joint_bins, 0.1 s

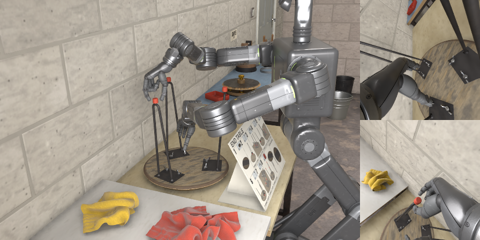R joints 85 9 -65 87 48 -93 72, 543 51 390, 1 17 -98, 100 -4 0, 19, tips 15 23 124, 16 71 125, 6 43 74, -10 40 66, -22 39 59. L joints 75 19 -98 93 68 -38 -16, 440 -79 142, 27 -2 -96, 3 100 -1, 96, tips 15 12 123, 21 -102 125, 4 -106 125, -12 -107 121, -28 -104 102. Torso joints 332. Base. Camera 381 1360 818, 5 -93 -37, -100 -4 -4

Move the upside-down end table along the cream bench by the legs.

129 128 129 127 129 127 128 50 128 128 128 128 128 128 128 128 128 128 128 128 128 128 128 128 128 128 128 128 128 128 255 128 128 128 128 128 128 128 128 128 128 128 128 128 128 128 128 128 128 128
